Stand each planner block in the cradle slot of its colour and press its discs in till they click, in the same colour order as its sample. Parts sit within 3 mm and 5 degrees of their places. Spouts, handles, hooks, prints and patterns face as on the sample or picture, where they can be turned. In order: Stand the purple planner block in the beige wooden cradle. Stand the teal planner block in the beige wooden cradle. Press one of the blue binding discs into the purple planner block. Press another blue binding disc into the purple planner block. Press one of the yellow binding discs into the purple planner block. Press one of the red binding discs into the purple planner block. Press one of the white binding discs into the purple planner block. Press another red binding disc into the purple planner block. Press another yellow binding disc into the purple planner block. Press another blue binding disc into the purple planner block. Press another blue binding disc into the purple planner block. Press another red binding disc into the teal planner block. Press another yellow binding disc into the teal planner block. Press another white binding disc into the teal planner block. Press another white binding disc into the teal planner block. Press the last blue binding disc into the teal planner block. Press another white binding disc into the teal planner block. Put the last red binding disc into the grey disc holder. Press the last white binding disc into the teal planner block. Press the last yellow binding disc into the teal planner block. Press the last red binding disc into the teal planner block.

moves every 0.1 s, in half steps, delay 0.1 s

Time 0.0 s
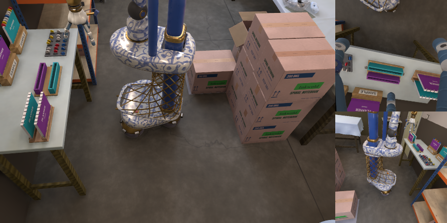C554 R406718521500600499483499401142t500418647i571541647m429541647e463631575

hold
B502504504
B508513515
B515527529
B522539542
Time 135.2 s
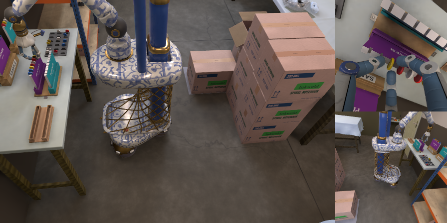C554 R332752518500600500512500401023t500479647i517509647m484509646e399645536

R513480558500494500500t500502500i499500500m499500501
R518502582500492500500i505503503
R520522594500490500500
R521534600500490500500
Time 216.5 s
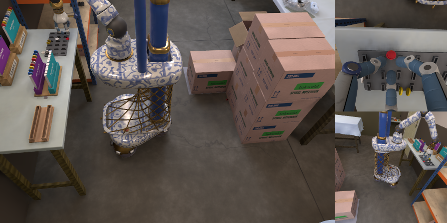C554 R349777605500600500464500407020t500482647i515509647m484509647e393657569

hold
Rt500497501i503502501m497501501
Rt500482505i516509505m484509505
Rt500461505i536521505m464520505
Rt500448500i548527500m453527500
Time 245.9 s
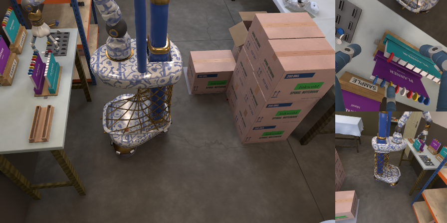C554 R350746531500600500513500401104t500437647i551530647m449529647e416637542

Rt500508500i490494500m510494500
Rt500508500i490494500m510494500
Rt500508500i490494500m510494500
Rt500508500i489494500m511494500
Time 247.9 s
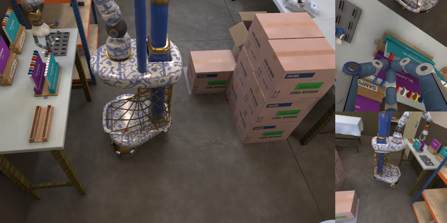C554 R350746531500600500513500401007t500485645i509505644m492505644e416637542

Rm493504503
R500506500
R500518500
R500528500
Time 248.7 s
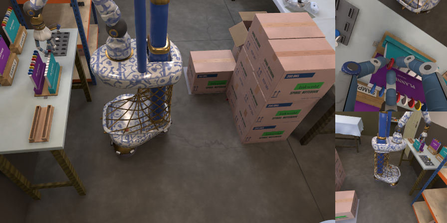C554 R350752531500600500513500401020t500482647i515509646m485509647e412638542

R500500500
Rt500505500i496498500m505497500
hold
Rt500505500i496498500m505497500
Rt500505500i496497500m505497500
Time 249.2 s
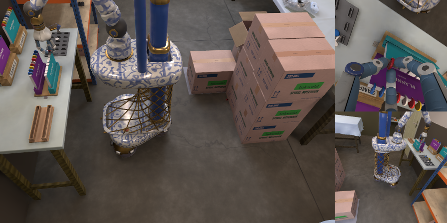C554 R350753531500600500513500401012t500486647i512507647m488507647e412638542

Rt500505500i496497500m505497500
Rt500501500i496497500m501499500
Rt500506497i492495496m509495495
Rt500519488i478487483m523486482
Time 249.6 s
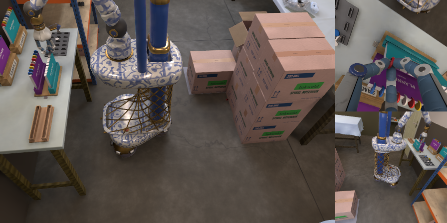C554 R350752531500600500513500401007t500488647i510506648m491506648e412638542

Rt500529479i468481469m534480467
Rt500531476i467480465m534479463
R500492500t500528480i470481470m532480468
R500480500t500522486i476484478m526483477
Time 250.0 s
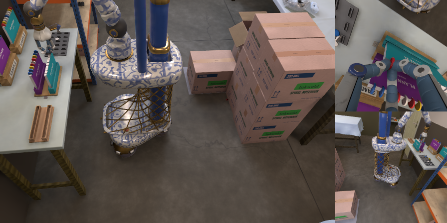C554 R350753531500600500513500401000t500491645i505505644m495505645e412638542

R500472496t500521487i477485480m525484479
R501472487
R505480468
R508490442
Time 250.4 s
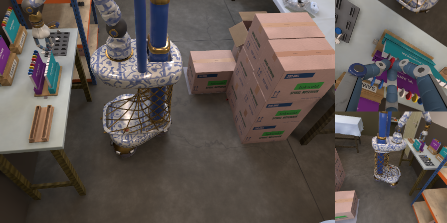C554 R350747529500600500513500401000t500491645i505505645m495505645e415637542

R511498416
R512502399
R512502391500500500500
R513500390
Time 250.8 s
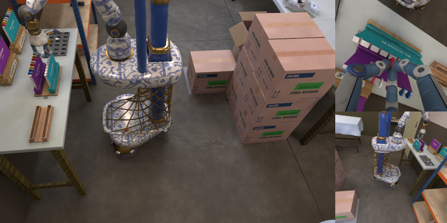C554 R352747511500600500513500401000t500491645i505505645m495505645e414637537

R513502401
R512502419t500523485i475484478m526483476
R507508444t500521487i477485480m525483479
R504516470
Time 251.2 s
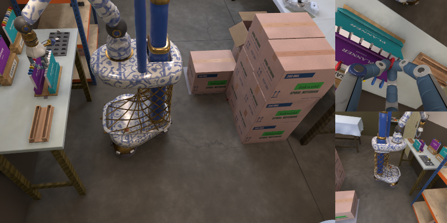C554 R355747492501600500513500401000t500491645i505505645m495505645e411639531

R501518487
Rm525484478
hold
hold
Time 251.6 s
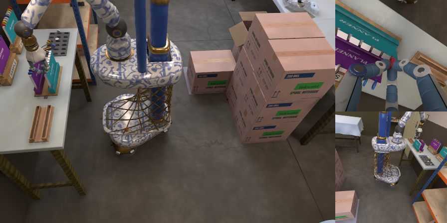C554 R355750489501600500513500401000t500491645i505505645m495505645e409640529

hold
R500504500
R498508499
R498512499
R500516500
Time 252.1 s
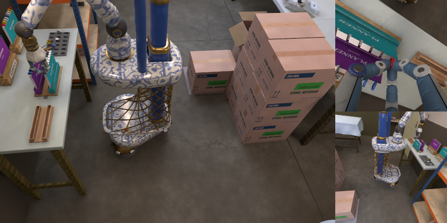C554 R355751489501600500513500401000t500491645i505505645m495505645e408641529

R502518501
R500518500
R500518500t500523485i475484478m526483476
R500522500t500526483i472482474m529481472
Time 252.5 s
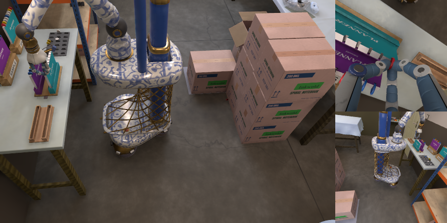C554 R355753489500600500513500401000t500491645i505505645m495505645e407641528

R500524500t500528480i470480469m532479467
Rt500529479i468480467m533478465
hold
hold
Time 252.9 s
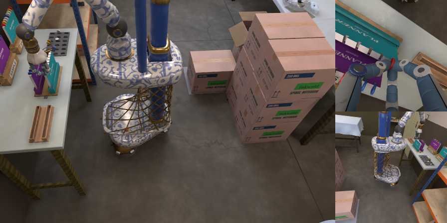C554 R355753489500600500513500401000t500492645i505505644m495505645e406642528

R500514500
R500506500t500522485i475483477m527482476
R500504500t500508496i490494494m510493494
Rt500499500i500501500m500501500
Rt500499500i501501500m499501500
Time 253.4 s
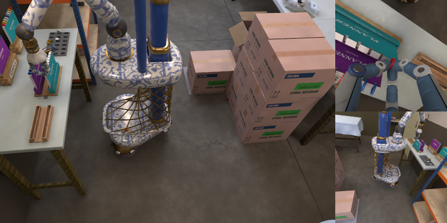C554 R355753489500600500513500401000t500491645i506505645m495505645e407642528

Rt500499500i501501500m499501500
Rt500498500i501500500m498501500
Rt500494500i505502500m494503500
Rt500492501i506502501m492502501
Rt500491502i508502502m492502502
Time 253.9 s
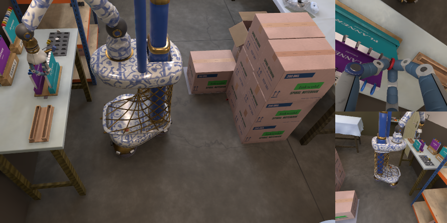C554 R355754489501600500513500401007t500488644i508507644m491508645e407642528

Rt500490503i509502503
R502502501t500491503i509503503
R501492503t500492503i508503503
R501480503t500496502i505502502m499500500
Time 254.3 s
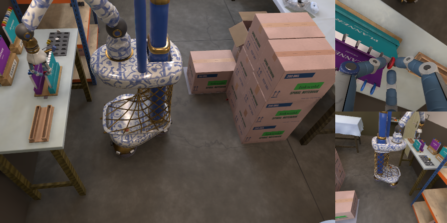C554 R355753489501600500513500401020t500481645i516509646m485509647e407642528

R501472503t500503499i495497498m504497498
R504474505t500511495i486492493m511493494
R502484504t500502499i497499499m500499500
Rt500505499i494497498m504497498
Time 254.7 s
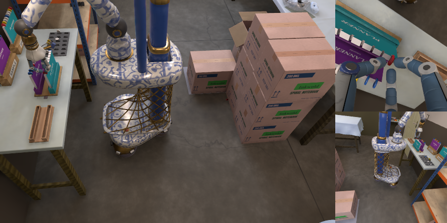C554 R355748490500600500513500401009t500484644i510505644m491505644e410640529

R500498500t500498502i506504503m493504503
Rt500499502i502501502m499501502
Rt500502501i499500502m500500502
Ri497499501
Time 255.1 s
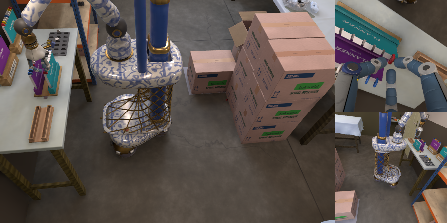C554 R356748490501600500513500401015t500483646i513507646m488507646e410640529

Rt500505500i496498500m504498500
Rt500504500i496497500m504498500
Rt500504500i496497500m504498500
Rt500504500i496497500m504498500
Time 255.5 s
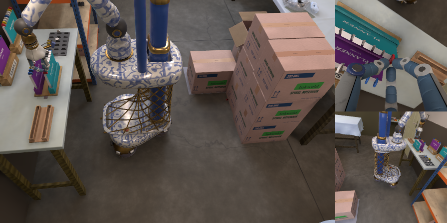C554 R356748490501600500513500401005t500488646i509505647m492505646e410640529

Rt500504500i495498500m504498500
R500502500t500504501m504498500
R500506500t500505500
R500510500t500504498i494497497m506497497
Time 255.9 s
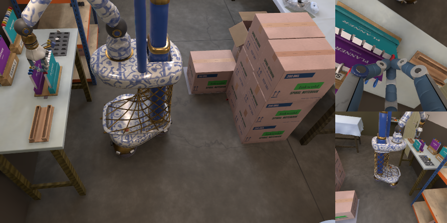C554 R356748490501600500513500401000t500492648i507504648m493504648e410640529

R500512500t500505497i493496496m507496496
R500510500
R499514502t500505498i491495496m508496496
R499518502m508496496
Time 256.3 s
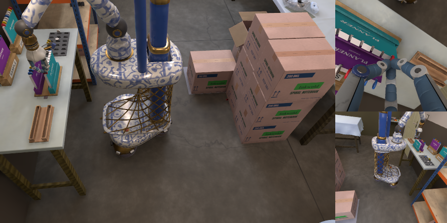C554 R356749489500600500513499401000t500492647i507503648m494503648e409640529

R501522503
R501528503
Rt500507496i488495494m511495494
hold
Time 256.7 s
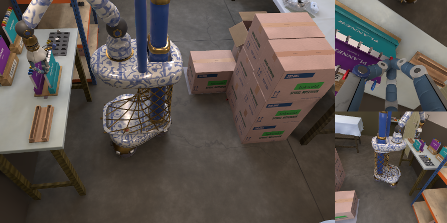C554 R356750489500600499513499401000t500493647i507503648m494505648e409640529

hold
R498520503
hold
R498522503
R498524503
hold
R498524503
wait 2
R498512503t500503499i494497497m505496497
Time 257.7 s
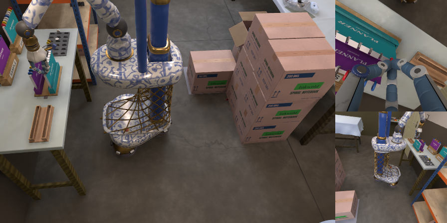C554 R356751489500600499513499401000t500494646i506504648m494505648e408640529

R498502503t500500501i499500500m501500500
R498500503t500499500i501500500m499500500
R499496502502500501500t500498500i502500500m499500500
R499482502t500497499i502501499m498500499
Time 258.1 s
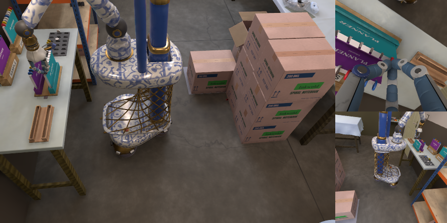C554 R356750490501600500513500401001t500493646i507505649m493507648e409640529

R498468508t500496500i503501500m497501500
R490472538500502500500t500491500i508505499m492503499
R477486572500504500500t500491500m492503499
R469500595500506500500t500494500i506503499m494502499
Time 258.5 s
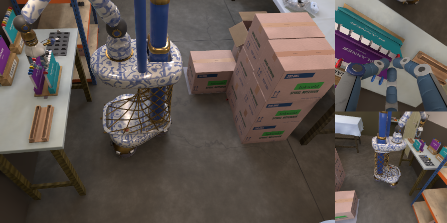C554 R354745495500600500512500401012t500486646i512507648m488508647e412639531

R466508603500506500500
R465512605500508500500i501500500m499500500
R464514606500508500500
R466516607500506500500
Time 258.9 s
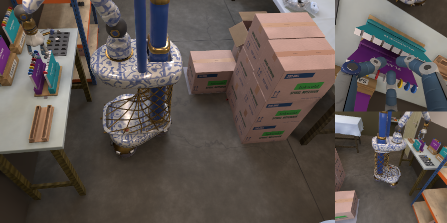C554 R347747516500600500507500400020t500482646i516509647m484509647e411638537

R467520606501506498500
R466524603503506499500
R465528602502506501500
R467532601500506500500
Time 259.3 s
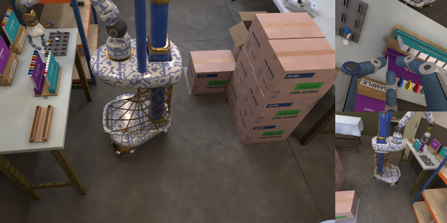C554 R340751538501600500503500400020t500482646i516509647m484509647e406641544

R467536601500508500500
R467542598502506501500
R468544597501506503500
R469544598501506503500
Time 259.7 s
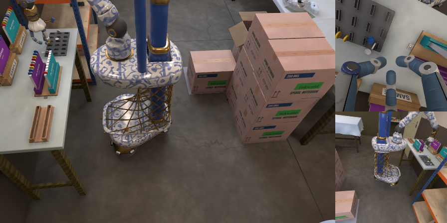C554 R333759559501600500498500400020t500482646i516509647m484509647e398647553

R469542598502506501500
R468544597502506501500
R469544595502508501500
R470542589
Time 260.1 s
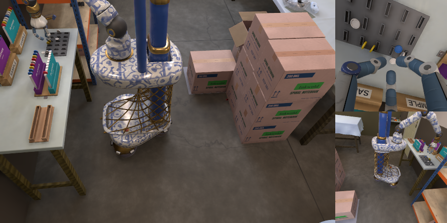C554 R326768580501600500493500400020t500482646i516509647m484509647e391656563

R475538576501506503500
R483538550
R492534526
R496522507
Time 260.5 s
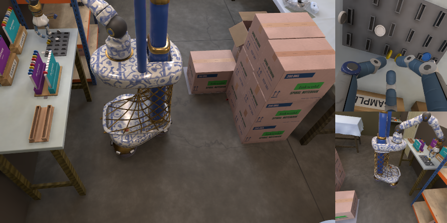C554 R322777593500600500490500401020t500482646i516509647m484509647e385667572

hold
hold
hold
hold
hold
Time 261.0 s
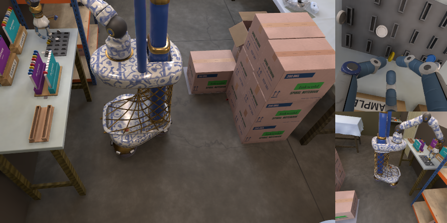C554 R321779594500600500490500401020t500482646i516509647m484509647e384668572

R501514498500502500500
R501528498500504500500
R501534498
R501530498
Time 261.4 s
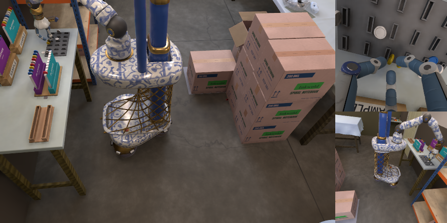C554 R322782594500600500488500401020t500482646i516509647m484509647e383670573

R501518498
hold
hold
Rt500502500i496498499m502499500
Rt500504500i495497499m504498500
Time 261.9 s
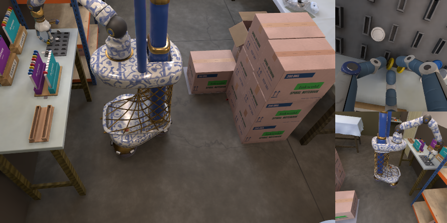C554 R322786593500600500488500401020t500482646i516509647m484509647e382672573

Ri495497500m504498500
Rt500504500i496498500m504498500
Rt500504501i496498500m505497500
Rt500504501i495498500
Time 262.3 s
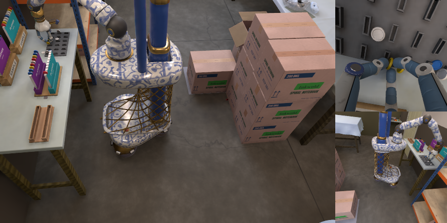C554 R322785593500600500488500401010t500487646i510506647m488507647e382672573

Rt500499500i495497500
Rt500506496i492495495m508495495
Rt500519488i479487483m523486483
Rt500530479i470481469m532481469
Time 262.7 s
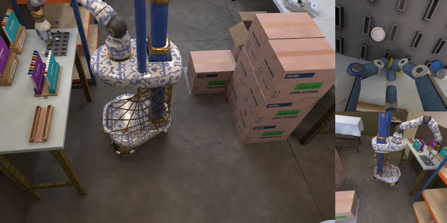C554 R322785593500600500488500401003t500488646i506504646m493505646e382672573

R500498500t500532477i468480466m533480467
R500482500t500530478i468480466m533480466
R501460498t500529479m532480467
R506436485i468480466
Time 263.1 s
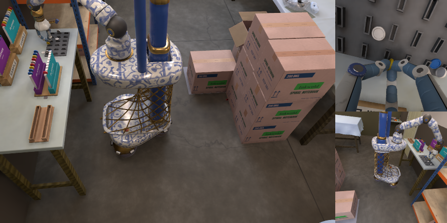C554 R322783593500600500488500401000t500491645i504504645m495505644e383671573

R514424464501498498500
R521428436501496498500e531440453
R528444415498494499500e533442447
R532454403498492499500
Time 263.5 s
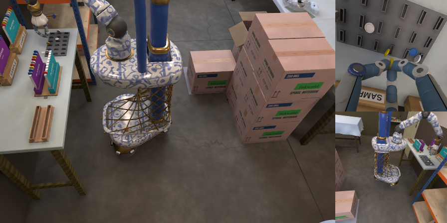C554 R325769584500600501490501401000t500491645i504504645m495505644e388661567

R534456400498492499500
R535458398499492497500
R534458397499492497500
R533458399500492500500
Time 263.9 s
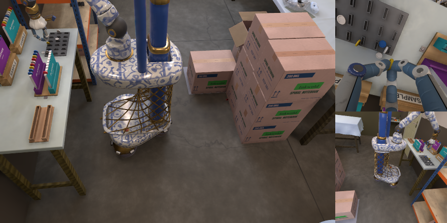C554 R332760563500600500496500400000t500491645i504504645m495505644e396650556

R534460400500492500500
R535464398498492499500
R534468397498492499500
R535474395499492497500
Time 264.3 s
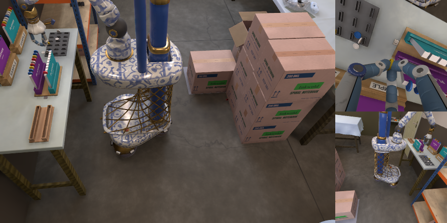C554 R339752542500600500502500400000t500491645i504504645m495505644e405642547

R536478394499494497500
R534484393498494499500
R536488394500492500500
R536492394500492500500
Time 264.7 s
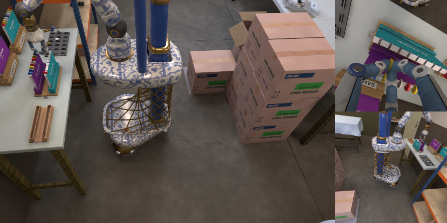C554 R346748519500600500506500400000t500491645i504504645m495505644e410639539

R534494397498492499500
R529496409498494499500
R524500426498494499500
R516512452
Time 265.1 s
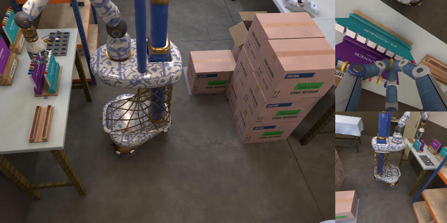C554 R353747499500600501511501401000t500491645i504504645m495505644e412639533

R508522477
R502518492
hold
hold
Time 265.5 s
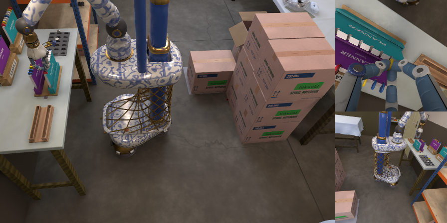C554 R355750494501600500513500401000t500491645i504504645m495505644e410640530

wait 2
R502502501500502500500
R503506502500504500500
R502512504
R501518503
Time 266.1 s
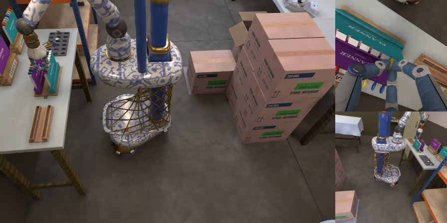C554 R355750494501600500511500401000t500491645i504504645m495505644e410640530

R500520500
R500520500
R502516501
R500522500
